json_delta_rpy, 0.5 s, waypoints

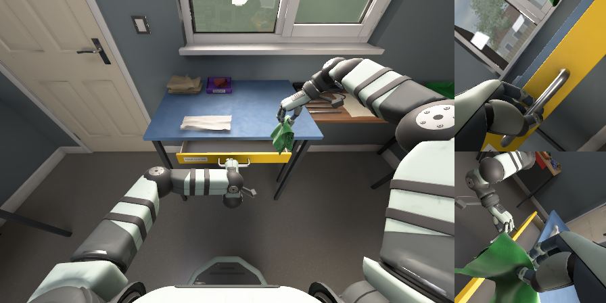R 587 -219 971, -1 -1 -100, 1 100 -1, 0, tips 14 34 103, 18 47 105, 3 46 105, -10 42 102. L 542 -28 755, 63 1 -78, -78 -1 -63, 0, tips 14 -38 103, 22 -46 105, 3 -44 104, -10 -48 101. Base. Head 0 49. Camera 135 0 1327, 66 0 -75, 0 -100 0

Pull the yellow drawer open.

{"right": {"position": {"x": -0.7, "y": -0.8, "z": 0.4}, "rotation": {"roll": -0.1, "pitch": -0.1, "yaw": 0.0}, "thumb": {"thumb_x": 0.7, "thumb_y": 11.4, "thumb_z": -4.3}, "index": {"index_x": -0.8, "index_y": -8.9, "index_z": -3.4}, "middle": {"middle_x": 0.7, "middle_y": -3.6, "middle_z": -1.2}, "ring": {"ring_x": 0.0, "ring_y": 0.6, "ring_z": -0.1}}, "left": {"position": {"x": -51.2, "y": -0.5, "z": 2.1}, "rotation": {"roll": 0.1, "pitch": 1.8, "yaw": -0.2}, "grip": 0.01, "thumb": {"thumb_x": 1.5, "thumb_y": -22.9, "thumb_z": -12.2}, "index": {"index_x": -5.6, "index_y": 15.2, "index_z": -7.1}, "middle": {"middle_x": 0.4, "middle_y": 2.8, "middle_z": -1.4}, "ring": {"ring_x": 0.3, "ring_y": 2.0, "ring_z": -0.9}}, "base": {"forward": 0.2, "left": 0.0, "turn_left": 0.0}}
